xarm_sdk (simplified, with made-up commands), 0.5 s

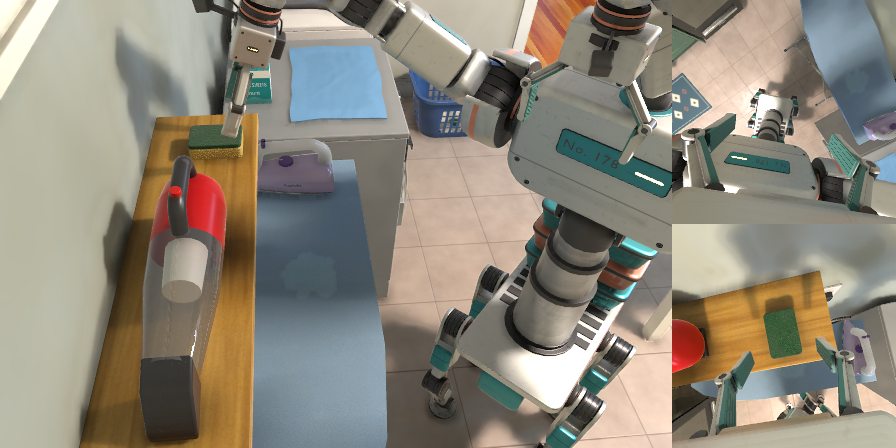R 563 -549 464, 25 -24 -94, -71 -71 -1, 104. L 340 -40 529, 0 0 -100, 0 -100 0, 144. Camera 1079 118 1033, -54 -44 -72, -64 76 1
right.set_servo_cartesian([562.9, -549.3, 463.9, -179.6, -20.0, -45.0])
right.set_gripper_position(612)
left.set_servo_cartesian([340.5, -40.1, 529.4, 179.9, 0.1, 0.1])
left.set_gripper_position(850)

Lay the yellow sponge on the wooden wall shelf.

right.set_servo_cartesian([525.0, -511.6, 505.7, -179.8, -19.9, -45.1])
left.set_servo_cartesian([340.5, -40.1, 529.3, 179.8, 0.0, 0.1])
